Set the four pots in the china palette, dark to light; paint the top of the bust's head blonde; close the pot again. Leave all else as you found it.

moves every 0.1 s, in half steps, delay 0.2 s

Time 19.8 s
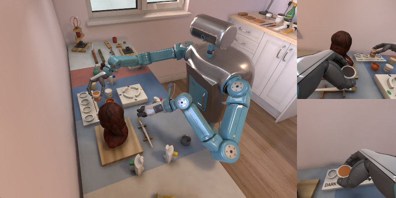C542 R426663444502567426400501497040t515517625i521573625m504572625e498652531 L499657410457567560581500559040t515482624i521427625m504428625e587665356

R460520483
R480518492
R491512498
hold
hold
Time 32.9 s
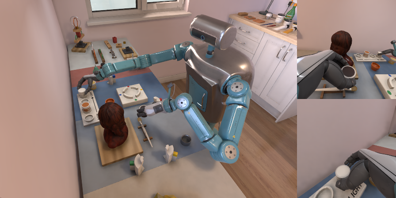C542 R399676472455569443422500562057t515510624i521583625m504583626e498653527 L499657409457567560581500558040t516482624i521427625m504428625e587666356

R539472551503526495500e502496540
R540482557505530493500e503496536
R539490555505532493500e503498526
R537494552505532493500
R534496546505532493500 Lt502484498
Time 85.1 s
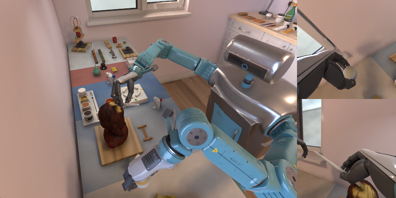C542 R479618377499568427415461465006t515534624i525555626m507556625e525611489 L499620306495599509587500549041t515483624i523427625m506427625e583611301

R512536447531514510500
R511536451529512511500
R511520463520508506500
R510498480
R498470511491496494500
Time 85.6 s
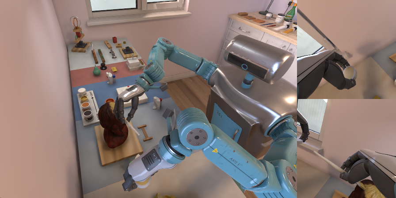C542 R481626363485585449414464465006t515534624i525555626m507556625e523602470 L499620306495599509587500549041t515483624i523427625m506427625e583611301

R485448538475490487500e502510553
R475446558468488484500e504520573
R472456563468486484500e506528572
R468470565470486483500
R466480568471488485500
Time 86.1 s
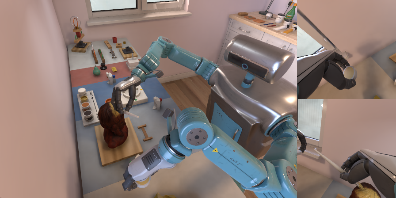C542 R479616370496576436413466465006t515534624i525555626m507556626e523603476 L499620307495599509587500549041t515483624i523427625m506427625e583611301

R467494570471488485500
R466506568471488485500
R467520560469490486500
R469526551471490485500
R481518530482494491500
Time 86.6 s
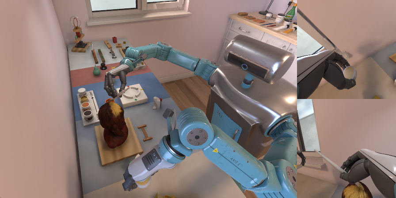C542 R471613387513555418412468465006t515534624i525555626m507556626e524616492 L499620306495599509587500549041t515483624i523427625m506427625e583611301

R494506509
Lt502484498
hold
hold
hold
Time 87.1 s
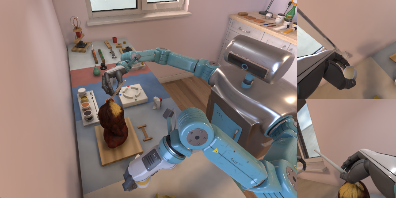C542 R468615393519545413412469465006t515534624i525555626m507556626e525626495 L499620306495599509587500549041t515483624i523427625m506427625e583611301

R505504493
R509508484504500501500
R511500465515504503500e497462484
R516488448528508507500
R519486439533510510500
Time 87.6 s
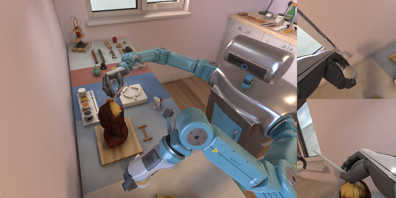C542 R469617390518547414412470465006t515534624i525555626m507556626e524625495 L499620307495599509587500549041t516483625i523427625m506427625e583611301

R518496437534512510500
R518506437534512508500
R518512437532510508500
R516522438533510510500e500452427
R515532440534510510500e503458424
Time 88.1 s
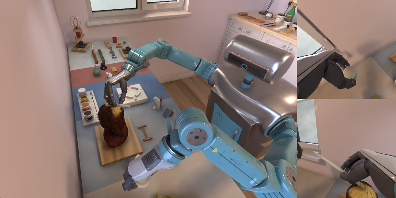C542 R473617374506572431410474464006t515534624i525555626m507556625e523608482 L499620306495599509587500549041t516483625i523427625m506427625e583611301

R515538444534508510500e505466420
R512544449532508508500e505478424
R509524462520506506500e507482442
R506500478e504492471
R491470508489498494500e498502509
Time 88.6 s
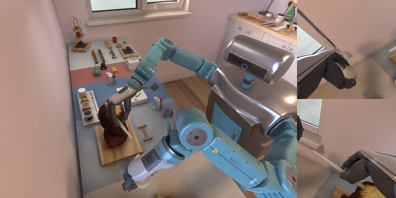C542 R476626360495590456410477464006t515534624i525555626m507556626e524598461 L499620306495599509587500549041t516483625i523427625m506427625e583611301

R478448533475494487500
R470442553468492484500
R469452559468492484500 Lt500485497i500507499
R466468564471492485500
R464480566471492485500t503520492m499491495
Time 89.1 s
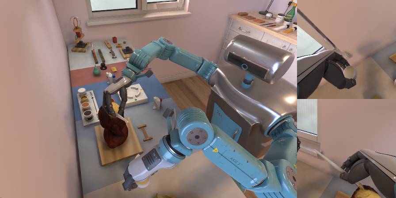C542 R472616366504581442409479464006t515534624i525555626m507556626e523600465 L499620307495599509587500549041t516483625i523427625m506427625e583611301

R462492567468494484500
R464504564468494484500e495552546
R467516558470492481500e499554539
R471524551472494483500
R487522525482496489500
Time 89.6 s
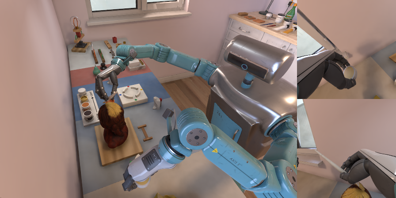C542 R463612383519560422409482464006t515534624i525555626m506556625e521613480 L499620306495599509587500549041t515482624i524427625m506427625e583611301

R503516495497498496500
R516502466515502503500
R521494451528504509500
R520494445533506512500
R517500444533506510500
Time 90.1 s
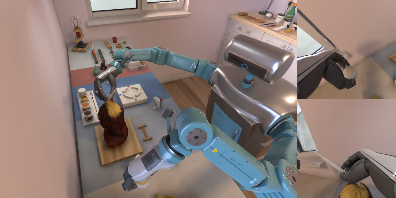C542 R463616383523556421408485463006t515534624i525555626m506556625e521618482 L499620306495599509587500549041t515483624i524427625m506427625e583611301

R517508444533506510500e505450444
R519514443533506510500e509452441
R518522446531504510500e506462438
R518530447531504510500
R515536452533504510500
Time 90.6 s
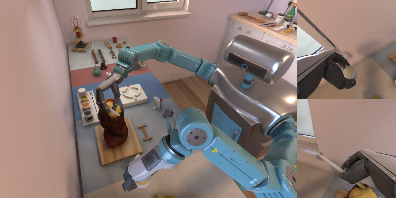C542 R467618369513579441408488463006t515534624i525555626m506556625e521605467 L499620306495599509587500549041t515483624i524427625m506427625e583611301

R514538457530504508500
R508522466520502506500
R498500478506500501500
R483472505488500492500i497489495m499492496
R470454532475498487500
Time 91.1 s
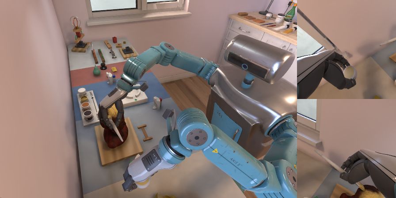C542 R470626358506592461408490463006t515534624i525555626m506556625e524600451 L499620306495599509587500549041t515482624i524427625m506427625e583611301

R461452550468498484500
R460462555470498481500
R460476557469498480500
R461490559469498480500 Lt502485497m500508497
R463504558469498480500
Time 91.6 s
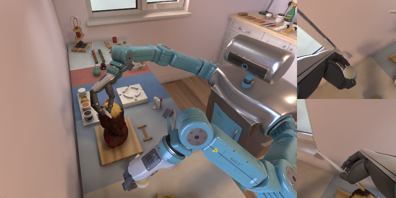C542 R462615368519579441407495463006t515535624i524556625m506556625e522604455 L499620306495599509587500549041t515483624i524427625m506427625e583611301

R467512551470498481500e490536534
R481510530482500489500
R494504509
R502500498500500498500
hold
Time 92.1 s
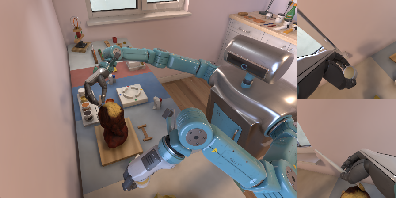C542 R455616379529560426407500463006t515535624i524556625m506556625e519613464 L499620307495599509587500549041t516483624i524427625m506427625e583611301

R500500500500500500500
hold
R502500500
R507506496 Lt500485497m500507498
R513512491504500501500
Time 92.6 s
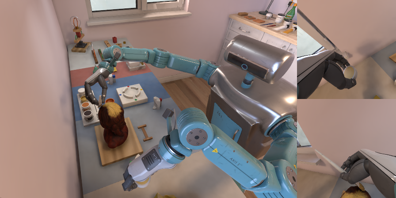C542 R455616379530560425407500463006t515535624i524556625m506556625e519613464 L499620306495599509587500549041t516483624i524427625m506427625e583611301

R516510477513500506500
R519504462524500509500
R522506455529500511500
R520510455529500511500
R516516458529500511500
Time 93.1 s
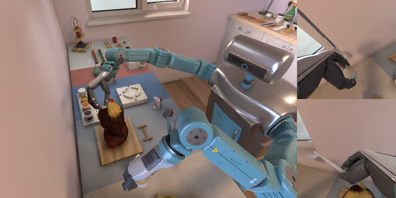C542 R459618373527570434407500463006t515535624i524556625m506557625e519610462 L499620306495599509587500549041t516483624i524427625m506427625e583611301

R519522460527500511500
R519526462527500513500
R515526464525500511500
R504512469518500507500
R496496480
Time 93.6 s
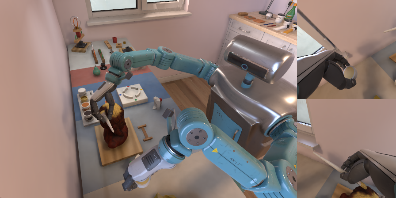C542 R463624363518587454407500463006t515535624i524556625m506557625e522605449 L499620306495599509587500549041t516483624i524427625m506427625e583611301

R494472501503502504500
R493456528504502507500 Lt499485498
R492464563506502511500e497470560 Le500500500
R492482591509504516500
R490490604512504518500
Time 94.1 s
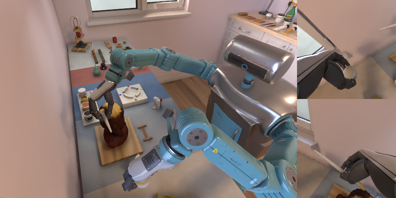C542 R462619364513591461407497463006t515535624i524556625m506557625e525602441 L499620306495599509587500549041t515483624i524427625m506427625e583611301

R489490600511504516500
R492492581509502515500t502520493i497488496
R494494560508502511500
R496496533
hold
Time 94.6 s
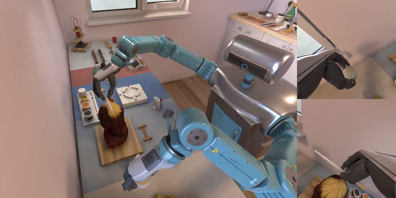C542 R459617389497595469407486466006t515535624i524556626m506557625e524597467 L499620306495599509587500549041t515483624i524427625m506427625e583611301

hold
hold
Lt501484497
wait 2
R483508518492506502500e502500518
R464516536484514503500e501510536
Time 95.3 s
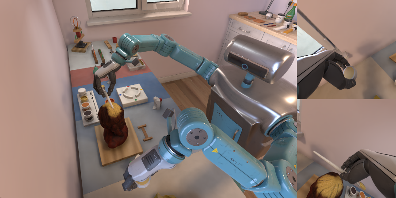C542 R459616391496596471407486466006t515534624i524555626m506557625e525597470 L499620306495599509587500549041t515483624i524427625m506427625e583611301

R451522550478522502500
R447526553476524501500
R446528556474526503500
R448530555474526503500
R450530557474526503500i497488495m500492497
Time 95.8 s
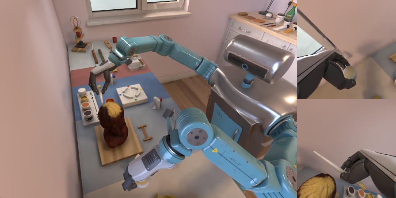C542 R449620401490590458404481482006t515534624i524555626m506557625e525601478 L499620306495599509587500549041t515483624i524427625m506427625e583611301

R450532555474526503500 Lt502484497i498508499
R451534552474526503500
R451534552474526503500e503524524
R451532552474526503500e502522518
R451530550474526503500e498528513
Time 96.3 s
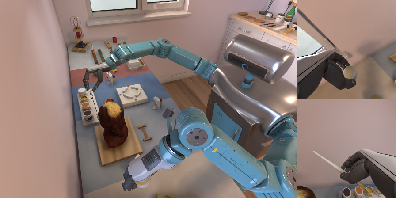C542 R435628415475577442403477511006t514534624i524555626m506557626e524610488 L499620306495599509587500549041t516483624i523427626m506427625e583611301

R450530548474526503500e495528505
R450530548474526503500e494524499
R450528547474526503500e493526493
R450526545476526503500e489534488
R450526545476528501500e488532482
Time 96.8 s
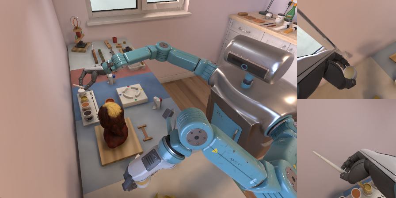C542 R421636428458561433410481539006t514534624i524555626m506557626e524617491 L499620306495599509587500549041t516483624i523427626m506427625e583611301

R447524543474528501500
R451520540474526503500
R452524538478526502500
R459524529482522503500
R469522520484518503500
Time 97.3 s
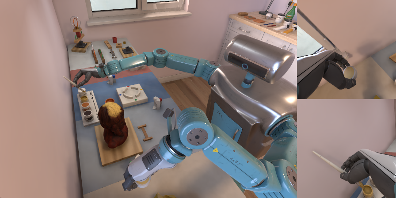C542 R406642440440544433423492563006t514534624i524555626m506557626e521625485 L499620306495599509587500549041t516483624i523427626m506427625e583611301

R480518514488512502500
R489516508494508501500
hold
R500502500498502500500t504520493m500491496
hold
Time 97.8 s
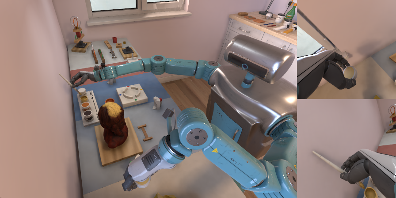C542 R399648446430534437433500574006t514534624i524555626m506557626e518631477 L499620306495599509587500549041t516483624i523427626m506427625e583611301

hold
hold
R504522501
R509542504
R507544507
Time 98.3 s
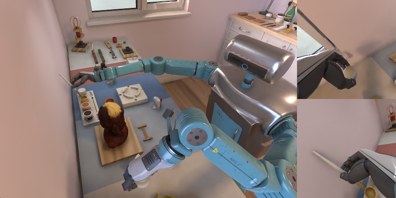C542 R399648446430534437433500575006t515534624i524555626m507557626e518632477 L499620306495599509587500549041t516483624i523427626m506427625e583611301

R505534505 Lt500484497m500506498
R504526501
R504522501
R502512502
hold
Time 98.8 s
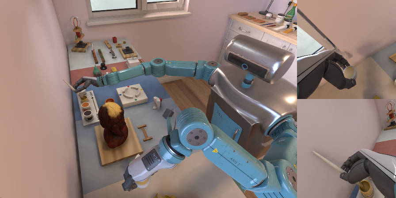C542 R400658447430534437434500575006t515534624i524555626m507557626e519637479 L499620306495599509587500549041t515483624i523427626m506427625e583611301

hold
R498492500e498484500
R496474499
R493452495
R496438489502498500500
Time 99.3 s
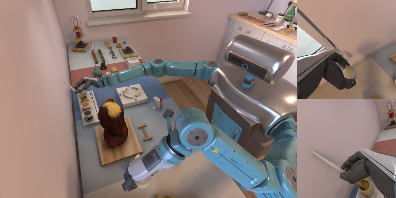C542 R400658447430534437433500575006t515534624i524555626m507557626e519637480 L499620306495599509587500549041t515482624i523427626m506427625e583611301

R518432476504494501500
R541434461507488503500
R560440452507482503500
R570444443507478503500e521470553
R574448441507476503500e521470547
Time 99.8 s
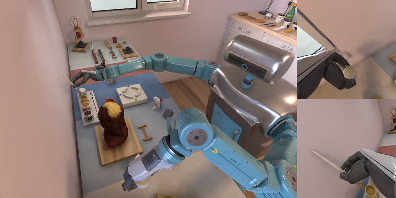C542 R404642441432535435430497572006t515534624i524555626m507557626e520629483 L499620306495599509587500549041t515482624i523427626m506427625e583611301

R575450438507474503500e520472537
R573452437509470502500e518474529
R571450435509468502500t504521492e514472520
R568452434507466503500e511472512
R566450432507464503500e509470506
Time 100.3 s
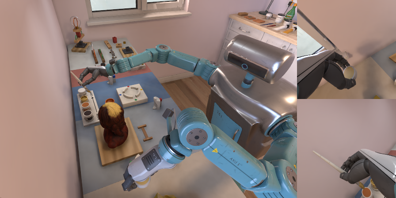C542 R424628425447538424416491554006t515534624i524555626m507557626e525621495 L499620306495599509587500549041t515482624i523427626m506427625e583611301

R565450434509464504500e506470499
R564452432509462504500e502468491
R563458435507462503500e502468489
R559462437507462503500
R558466442507462503500
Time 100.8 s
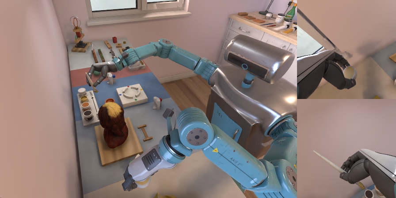C542 R443615406473543414404485523006t515534624i524555626m507557626e527613496 L499620307495599509587500549041t515482624i523427626m506427625e583611301

R554472444507464503500
R546482454504470501500
R538492464502474502500
R526502477502482502500
R514508487502488502500
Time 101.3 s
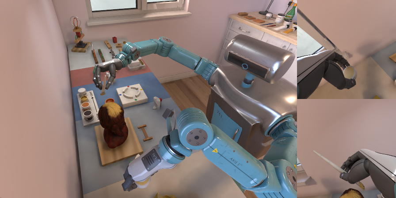C542 R459607391500548412402482490006t515534624i524555626m507557626e526609491 L499620306495599509587500549041t515482624i523427626m506427625e583611301

R507506493
hold
hold
hold
hold
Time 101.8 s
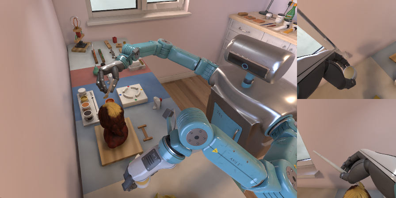C542 R463608387509549413404481480006t515534624i524555626m507557626e525611489 L499620306495599509587500549041t515482624i523427626m506427625e583611301

hold
R497530505
R495556507498500500500
R500548500e500516510
R506524487504500499500e499496496
R510502466516502501500e496466470
R508492449529504502500e493450446
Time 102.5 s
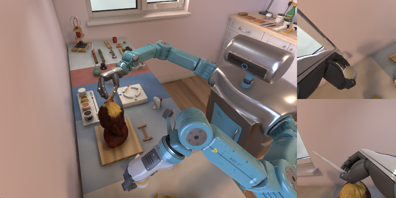C542 R463616387508548413404481480006t515534624i524555626m507557626e525615491 L499620307495599509587500549041t515482624i523427626m506427625e583611301

R507492444534506506500
R507500442536508505500
R508508439535508503500
R510514439533506504500
R507524444533504504500
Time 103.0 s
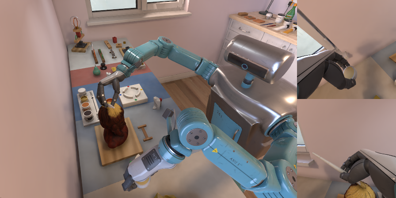C542 R465617374503571429403484480006t515534624i524555626m507556625e523604477 L499620306495599509587500549041t515482624i523427626m506427625e583611301

R508532446533504504500
R506540450534506506500e512484418
R506540456532506506500e515488422
R501522465519504504500e512494436
R495500476506500501500
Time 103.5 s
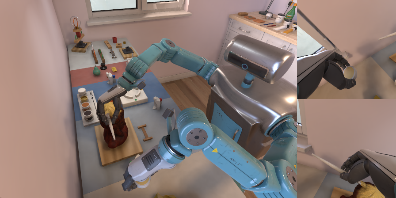C542 R467626361497589455403487480006t515534624i524555626m507556625e525597454 L499620306495599509587500549041t515482624i523427626m506427625e583611301

R488474502491498496500
R483456528478498492500
R478454545471498489500
R477460549469496490500
R476470552469496490500
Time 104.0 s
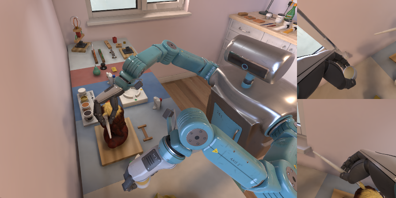C542 R464621360500587452403489480006t515534624i524555626m507557626e525597449 L499620306495599509587500549041t515482624i523427626m506427625e583611301

R476480556471498489500
R476490556471498487500
R478500555471498487500
R479508551471498487500e495534556
R483512546473498489500
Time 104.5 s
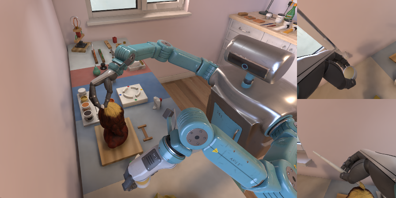C542 R458615374510570430402494480006t515534624i524555626m507557626e522604466 L499620306495599509587500549041t515482624i523427626m506427625e583611301

R491508528482498493500
R496504509m499490495
R500500498
hold
R502502500
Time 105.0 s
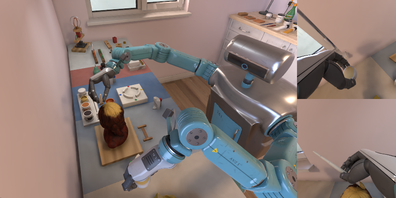C542 R456616381515557419402497479006t516534624i524555626m507556625e521611476 L499620306495599509587500549041t515482624i523427626m506427625e583611301

R505508495
R512512487504500499500 Lt502485497i500508498m500506499
R513510471516500501500
R512504457527500505500
R512504449532502508500
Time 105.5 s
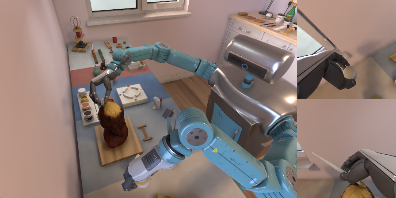C542 R457618380515559421402497479006t515534624i524555626m508556625e521611476 L499620307495599509587500549041t515482624i524427626m506427625e583611301

R510510449534502506500
R511518451534502506500
R511524451532502506500
R511528455532500506500
R508530460530500506500
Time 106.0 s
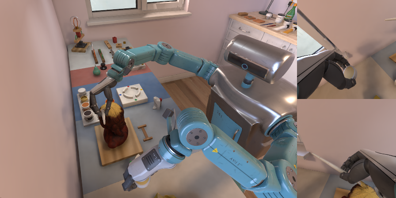C542 R460622367511581442402498480006t516534624i524555626m508556625e522603458 L499620306495599509587500549041t516482624i524427625m506427625e583611301

R500516467519500504500
R494496479509502502500
R495470503502500502500
R498452531503500504500
R501454567505500507500e501466565
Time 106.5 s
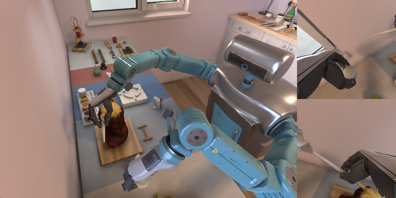C542 R460625359507591459402498479006t516534624i524555626m508556625e525602440 L499620306495599509587500549041t516482624i524427625m506427625e583611301

R502464593506498511500e495464601
R502472606509498513500e502472612
R504474603508498511500e505480599
R503480585508498509500
R503484565505498507500
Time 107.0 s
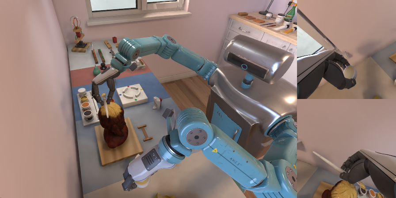C542 R460615381499593464403491478006t516534624i524555626m508556625e526594458 L499620307495599509587500549041t516482624i524427625m506427625e583611301

R501492535
R500498510
R500500500
hold
hold
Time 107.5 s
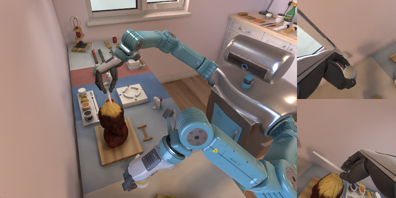C542 R461612393496594467404487477006t516534624i524555626m508556625e527593471 L499620306495599509587500549041t516482624i524427625m506427625e583611301

R526514507503500505500
R552528516506498509500t504521492i497489495
R574534526508496511500e522494569
R583542530509498513500e526494570
R585552526509498513500
R578564521508498511500
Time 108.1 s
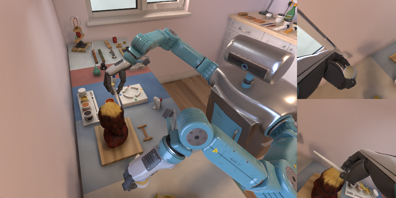C542 R470617396491595470405483475006t516534624i524555626m508556625e530592481 L499620307495599509587500549041t516482624i524427625m506427625e583611301

R564578516508498509500
R553588508507498507500e498520519
R541596502505498507500e490522502
R530600498505500507500e482526491
R526600497505500505500e477530484
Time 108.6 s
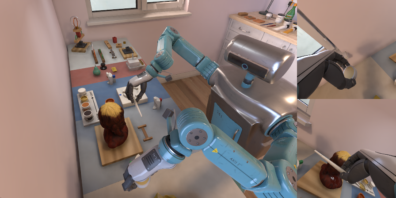C542 R489635401480595476407474473006t516534624i524556626m508556625e533596493 L499620306495599509587500549041t516482624i524427625m506427625e583611301

R526600495505498503500e473536479
R524596495e475536476
R522592496500500502500e475538474
R520578496
R518560498500500502500
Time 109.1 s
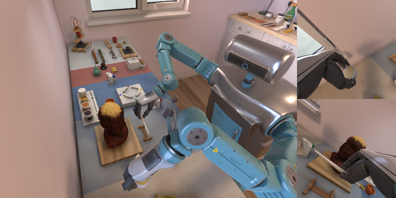C542 R496662401476595480409471471006t516534624i524556626m508556625e527604489 L499620307495599509587500549041t516482624i524427625m506427625e583611301

R513542502t503521492i498489496m498491496
R506528501
R500514500
R500504500
hold
